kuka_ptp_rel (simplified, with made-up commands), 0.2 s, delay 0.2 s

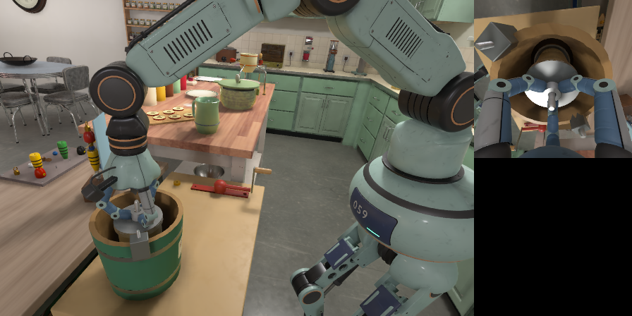R joints 3 47 69 1 54 59, 604 -29 849, 1 0 -100, 47 -88 0, 20, tips 0 -19 131, 15 9 131, -15 8 131. Torso joints 247. Base. Camera 546 390 1189, -28 -85 -45, -96 28 7

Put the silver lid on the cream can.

PTP_REL {A1 0.00, A2 -0.95, A3 0.19, A4 -0.01, A5 0.74, A6 0.01}
GRIP(59.3)
SET_thumb({thumb_x 0.0, thumb_y -14.8, thumb_z 4.0})
SET_index({index_x 14.3, index_y 7.8, index_z 5.5})
SET_middle({middle_x -15.4, middle_y 8.8, middle_z 5.3})
